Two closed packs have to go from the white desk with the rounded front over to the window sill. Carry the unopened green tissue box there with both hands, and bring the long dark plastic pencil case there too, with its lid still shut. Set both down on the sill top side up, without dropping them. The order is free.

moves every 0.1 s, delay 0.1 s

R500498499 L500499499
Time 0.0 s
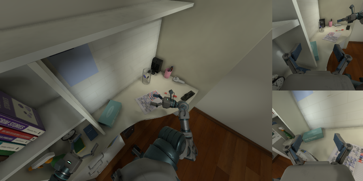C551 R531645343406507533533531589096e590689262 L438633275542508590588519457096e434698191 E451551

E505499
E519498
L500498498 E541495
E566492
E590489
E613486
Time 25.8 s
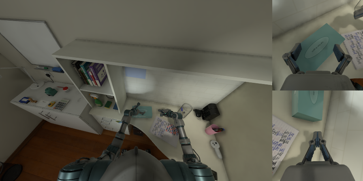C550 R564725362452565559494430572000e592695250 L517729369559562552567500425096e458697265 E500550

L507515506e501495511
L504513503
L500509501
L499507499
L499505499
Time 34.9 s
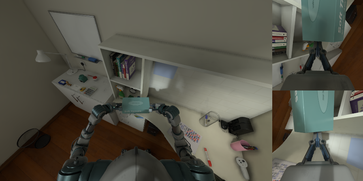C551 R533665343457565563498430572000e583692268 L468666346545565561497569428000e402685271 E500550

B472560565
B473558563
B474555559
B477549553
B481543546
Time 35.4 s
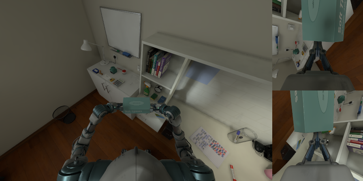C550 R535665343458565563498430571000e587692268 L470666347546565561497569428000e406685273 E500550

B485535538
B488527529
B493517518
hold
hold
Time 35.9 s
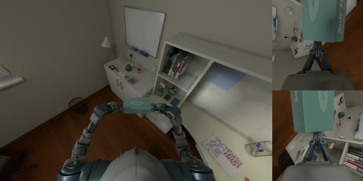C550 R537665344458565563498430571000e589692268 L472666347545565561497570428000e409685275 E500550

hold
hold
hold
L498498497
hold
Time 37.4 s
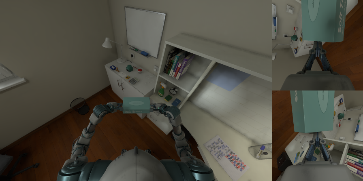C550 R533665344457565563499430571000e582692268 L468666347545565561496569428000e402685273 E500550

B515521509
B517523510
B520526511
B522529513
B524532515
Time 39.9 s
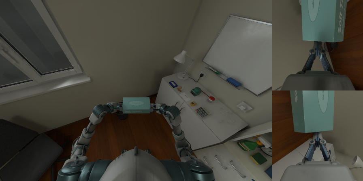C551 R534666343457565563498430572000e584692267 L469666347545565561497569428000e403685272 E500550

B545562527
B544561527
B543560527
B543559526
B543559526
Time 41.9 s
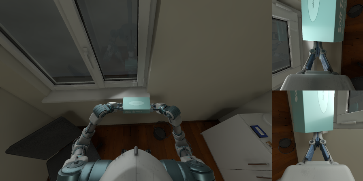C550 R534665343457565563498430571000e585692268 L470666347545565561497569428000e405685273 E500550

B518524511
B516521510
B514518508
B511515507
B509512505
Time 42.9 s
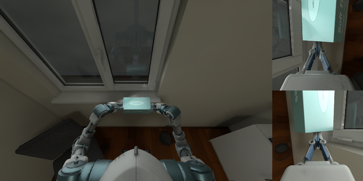C550 R535665343457565563498430571000e586692268 L470666347545565561497569428000e405685273 E500550

hold
hold
hold
hold
hold
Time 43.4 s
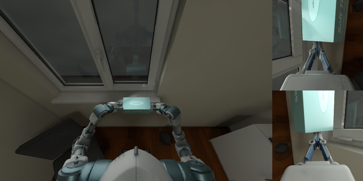C550 R534665343457565563498430571000e584692268 L469666347545565561497569428000e404685273 E500550

hold
R497499505 L502499505
R496500514 L501500513
R495501525 L500502524
R494502533e491494518 L499502533
R494503536e489493520 L499502537
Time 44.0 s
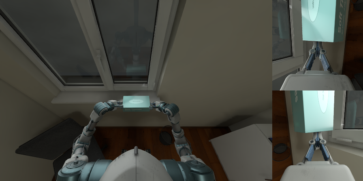C550 R533666352457565562498430572000e583690274 L469667355545565561497569428000e405684278 E500550

R494502537e490491520 L499502537
R494502536e490490520 L499502536
R494502535e490490520 L499502536
R495504533e490491517 L499504533
R495507529 L500507528
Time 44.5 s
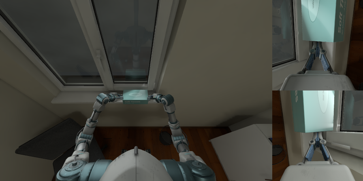C550 R531669372457565562498430572000e578685284 L467669375545566560496569428000e410679286 E500550

R496512518 L501512517
R497516506 L502515506
R498514499 L503513499
R498509498 L503508498
R498506498 L503506498
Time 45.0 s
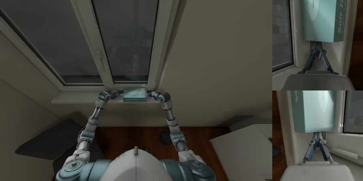C550 R531676379457565563498430571000e578686283 L466677382545565561496569428000e411680286 E500550

R498506498 L503506498
L503505498
R497503499
hold
hold
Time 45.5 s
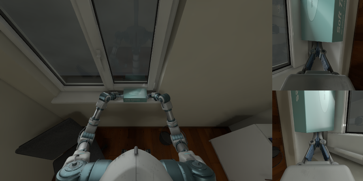C550 R531678379457565563498430571000e578686282 L466679383545565561497570428000e411681285 E500550

R503499499 L497499499
R508498497 L492498497
R513495489e506502494 L487495488
R514493478e508505488 L486492476500500500506
R516494468499502501500e512508481 L486493464499499499500
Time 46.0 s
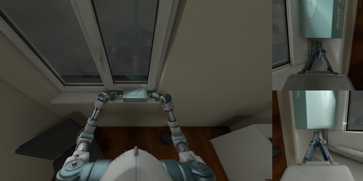C551 R534678375456565563498430571000e581688278 L462678379546565561496569428000e407682281 E500550

R518499462498504503500e513511474 L488497456497497497513
R522509461496507506500e510515465 L492505452494494493500
R524519463494511508500e505517458 L496513450491491490515
R525525465493513510500e502516454 L498518449490490489500
R525526466493513510500e499514453 L498520450489489489515
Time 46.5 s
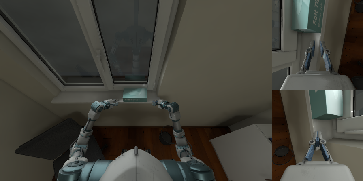C550 R545682357458565564515435575000e585696258 L457681355547566559512562422025e401689260 E500550

R524526466492514510500 L499522455489489489500
R524526466492514510500 L499525462489489489515
R523527466493514510500 L499529471489489489500
R522527466493513510500e489505452 L499533480489489489514e512508466
R521526466493513510500 L500537490489489489500e514507474
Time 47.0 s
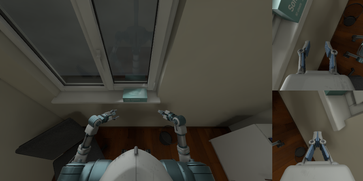C550 R558697339462565566545451575000e582700232 L456695336549567556539540417050e405696237 E500550

R518526467492514510500 L499540498489489489515
R514525467492514510500 L499544507490489489500
R511525466493513509500 L499547512490489489514
R506525466493513509500 L500546514490489489500
R500524466493514510500e469493464 L500542514491490490506
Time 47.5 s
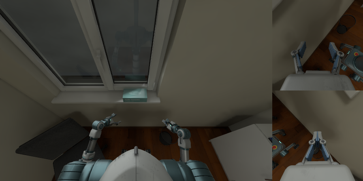C550 R566711321466568566570472565000e571698209 L456719338552568552562513422080e416700233 E500550

R490522465493514510500e461491465 L499531510493492493500
R481521465493513509500e457488466 L499519506496495496500
R474520466493512509500e455484469 L499507503
R473518469494511509500
R478513477495509507500 L500499500500500500500
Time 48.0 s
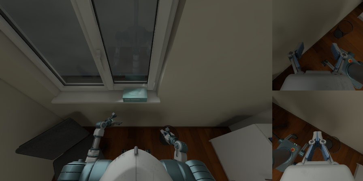C550 R557723303470570565588494548000e549691191 L456732343553567551570500428084e420701235 E500550

R486508485497506504500e486489486
R494503493
hold
R501499499
L501498499
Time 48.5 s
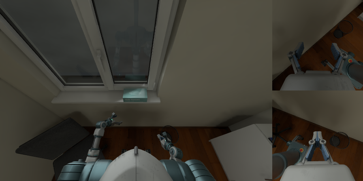C550 R552726298471571565591500541000e545688187 L456732343553567551570499428084e420701236 E500550

hold
hold
R501500499
hold
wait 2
B499499498
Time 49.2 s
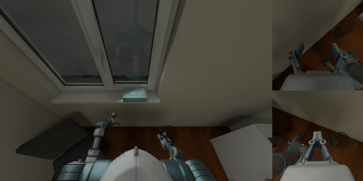C550 R552727298471571564591500541000e545688187 L456732343553567551570499428084e420701235 E500550

B497495494
B494489487
B491483479
R504500499500500501500 B487478472
B483472466
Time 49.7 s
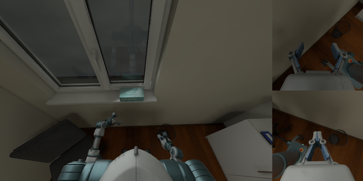C550 R554727298471571564591500541000e548688186 L458732342554567551570499428084e423701235 E500550

B480467459
R503499498 B478464453
B474460446
B471456441
B469452437
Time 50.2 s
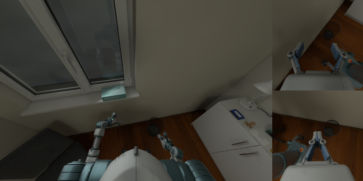C550 R554727297471571564591501541000e548688186 L458732342553567551570499428084e422701235 E500550

B467449433
B465446429
B463443426
L501498498 B462441424
B461440422
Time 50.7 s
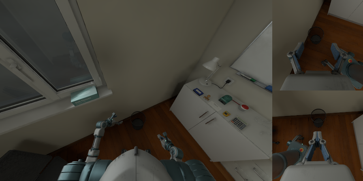C550 R553727298470571564591501541000e546688186 L457732342553567551570499428084e421701235 E500550

B460440420
B459440420
B459439420
B460439420
B461441422
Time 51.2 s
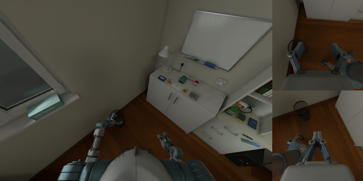C550 R552727298470571564591501541000e545688187 L456732343553567551570499428084e420701235 E500550

B462443424
B464444426
B466447430
B467450434
B469453439
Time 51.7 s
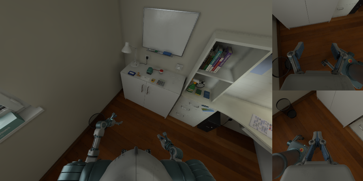C550 R551727298470571564591501541000e544688187 L455732342553568551570500428084e418701235 E500550

B472456443
R498498499 B476460449
B478465454
B481470461
B485475467
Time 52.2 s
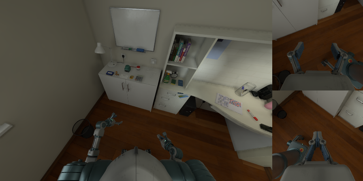C550 R551727298470571564591501541000e543688187 L455732343553568551570500428084e418701235 E500550

B489480474
B491485481
B494491489
B498496495
hold
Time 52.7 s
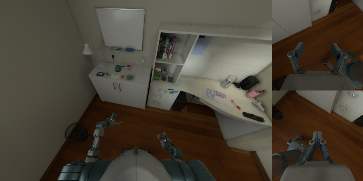C550 R551727298470570564591501541000e543688188 L455732343553567551570500428084e418701236 E500550

hold
hold
hold
hold
hold
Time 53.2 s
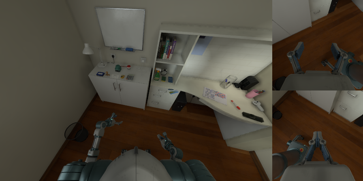C550 R552727298471571564591500541000e545688187 L456732343553567551570499428084e420701235 E500550

hold
hold
hold
B502498498
B505495495
B509492492
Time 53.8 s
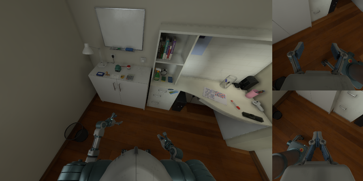C550 R553726298471571564591500541000e546688188 L457732343554567551570499428084e421701237 E500550

B512488488
B516485485
B519481481
B522478478
B525475475
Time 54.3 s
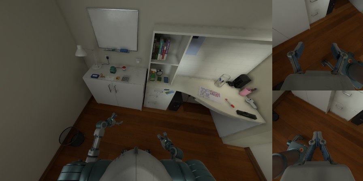C550 R554727298471571564591500541000e548688188 L458732343554567551570499428084e424701238 E500550

B529472472
B532469468
B534466466
B536464464
B539461461
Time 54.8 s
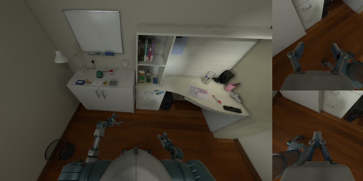C550 R554727298471571564591500541000e549688188 L458732343553567551570499428084e424701239 E500550

B541458458
B543456456
B546454454
B547452453
B548450451
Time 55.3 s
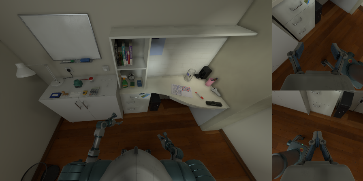C550 R554727298471571564591500541000e549688189 L458732343553567551570499428084e425701240 E500550

B549449450
B551448449
B551448449
B552447447
B552447447
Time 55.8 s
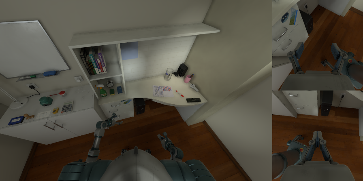C550 R553727298470571564591501541000e549688188 L457732342553567551570499428084e424701239 E500550

B552446447
B552446447
B552446447
B552446448
B550447449
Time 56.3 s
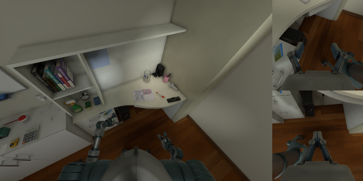C550 R553727298471571564591500541000e549688189 L457732342553567551570499428084e425701240 E500550

B549449450
B548451450
B547453452
B545454455
B543456457
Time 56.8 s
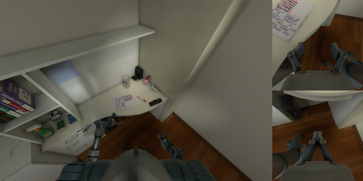C550 R553727298470571564591501541000e547688188 L456732342553567551570499428084e423701239 E500550

B541458458
B539460460
B537463463
B534466466
B532469469
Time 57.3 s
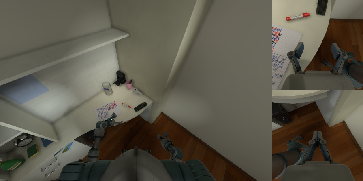C550 R552727298470571564591501541000e546688188 L456732342553567551570499428084e421701238 E500550

B529471471
B526475474
B522478478
B519481481
B516484484
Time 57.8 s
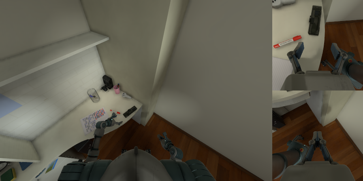C550 R552727297470571564591501541000e545688187 L456732342553568551570500428084e420701236 E500550

B513488487
B509492491
B505495495
hold
hold
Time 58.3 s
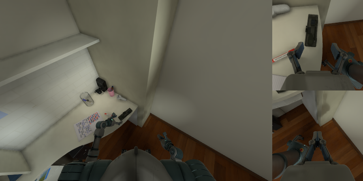C550 R552727298470571564591501541000e544688186 L456732342553567551570500428084e419701235 E500550

hold
hold
hold
hold
L501499500
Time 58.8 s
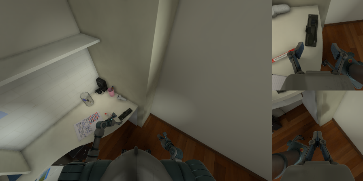C550 R552727298471571564591501541000e545688187 L456732343553567551570499428084e420701235 E500550

L503501504
L505504510
L509509519500501500500
L512513527500502500500
L514515530
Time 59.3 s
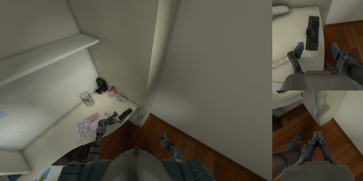C550 R552727298471571564591500541000e545688187 L460736351554567550568499427084e423701244 E500550

L514514530500501500500
L510510522
L506506514500501501500
L503502506
L501499501
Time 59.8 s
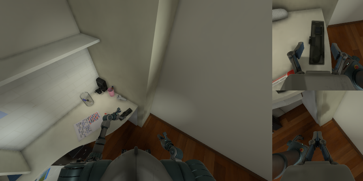C550 R552727298471571564591501541000e545688187 L464742361555568549567499426084e427700255 E500550

hold
hold
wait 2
L500503499
L500508498
L499515498
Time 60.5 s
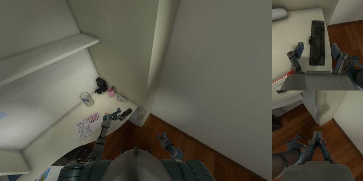C550 R552727298470571564591501541000e545688187 L464744361555568549567499426084e428700255 E500550

L499519498
L499516498
L500510499
L500504499
L500500499
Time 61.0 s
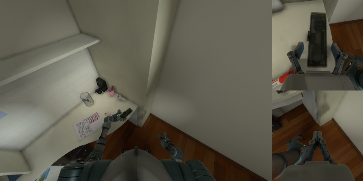C550 R552727298470571564591501541000e545688187 L464752361555568549567499426084e429701255 E500550

hold
L500498499500500500468
hold
hold
hold
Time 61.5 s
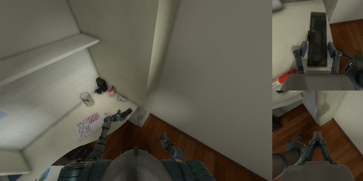C550 R552727298470571564591501541000e545688187 L464752361555568549567499426056e429701255 E500550

hold
hold
L501499499501500500496
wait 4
L500492499
L500484499
L499476499
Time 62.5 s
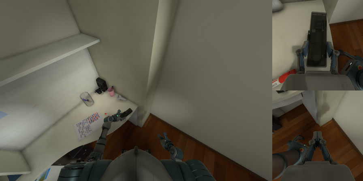C550 R552727298470571564591501541000e545688187 L464750360555567549567500426056e428701254 E500550

L498471497500501500500
L493466493500504500500
L489463488500507499500e477496497
L485459484500509499500
L483456482500511499500
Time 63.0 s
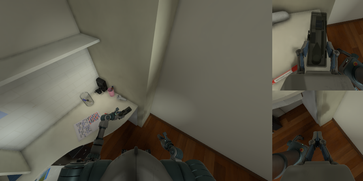C550 R552727298470571564591501541000e545688187 L460733357558568546562500422056e419699252 E500550

L482455481500512500500
L482455481500512500500
L482455481500512499500
L481455481501511499500
L481454481501511500500
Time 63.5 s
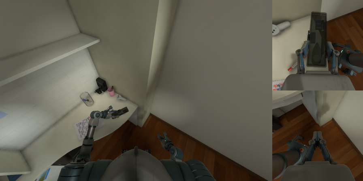C550 R552727298470571564591501541000e545688187 L450710347566568533545500411056e405694252 E500550

L482454481500512500500
L482455481500512499500
L482455481500512499500
L482454481500511500500
L482454481500511500500e468472507
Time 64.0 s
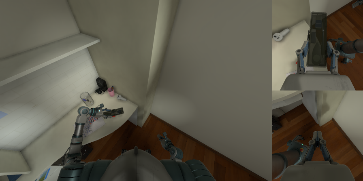C550 R553727298471571564591500541000e546688187 L440687337571567519526500403056e393685257 E500550

L482455481500511499500e460464504
L483458482500511499500e464464503
L488467486500509499500e473469501
L493477491500506499500e480475499
L497488496e489486499
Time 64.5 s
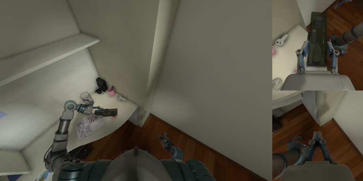C550 R553727298471571564591500541000e546688187 L431668329574567506508500400056e376668258 E500550

hold
L501498499500500500500
hold
hold
B499502502
B497506507
